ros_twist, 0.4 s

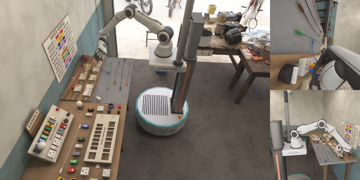R 715 -8 68, 61 51 -60, -65 76 -1, 0, tips 25 53 154, 26 77 156, 9 65 88, -14 61 79, -31 60 72. Base. Camera 202 1438 1132, 6 -70 -71, -100 -8 0

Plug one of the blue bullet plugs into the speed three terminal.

twist: {linear: {x: -0.016, y: -0.015, z: 0.004}, angular: {x: 0.14, y: -0.01, z: 0.00}}
gripper: {position: 0.000}
thumb: {thumb_x: 0.000, thumb_y: 0.000, thumb_z: 0.000}
index: {index_x: 0.000, index_y: 0.000, index_z: 0.000}
middle: {middle_x: 0.000, middle_y: 0.000, middle_z: 0.000}
ring: {ring_x: 0.000, ring_y: 0.000, ring_z: 0.000}
little: {little_x: 0.000, little_y: 0.000, little_z: 0.000}
cmd_vel: {linear: {x: 0.000, y: 0.000}, angular: {z: 0.000}}
